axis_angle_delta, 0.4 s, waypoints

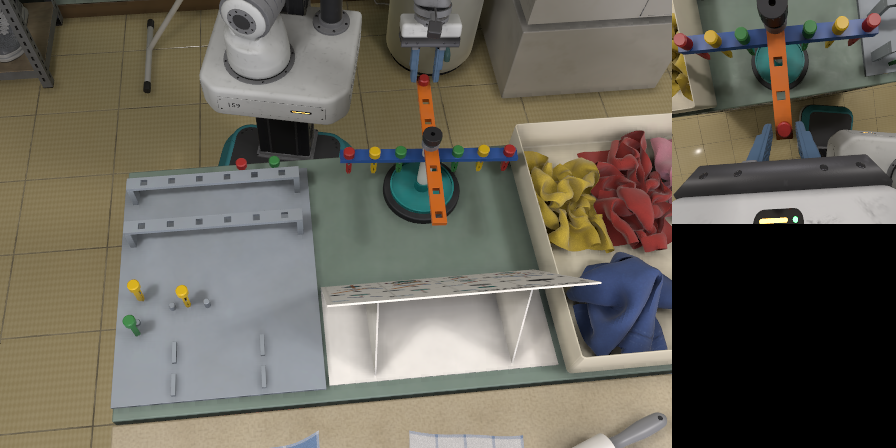R 204 375 184, 27 3 -96, 15 -99 1, 33. Camera 1157 313 1208, -50 -6 -87, -13 99 1

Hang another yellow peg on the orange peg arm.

position: 3.5 -2.9 4.3; rotation: -0.03 0.89 -0.45 1.1; gripper: 3.7
